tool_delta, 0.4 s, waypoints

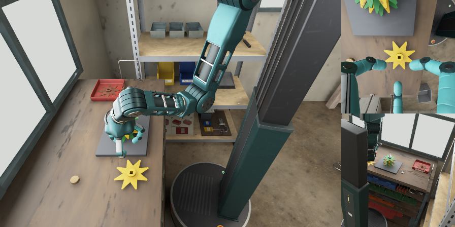R -162 556 435, 0 100 0, 87 0 -49, 52, tips 0 -34 140, 29 17 139, -29 17 140. Base. Camera 1518, 0 67 74, 100 0 0

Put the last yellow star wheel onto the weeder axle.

R479521585499500500501t500500499i500500500m500500500 B500500500
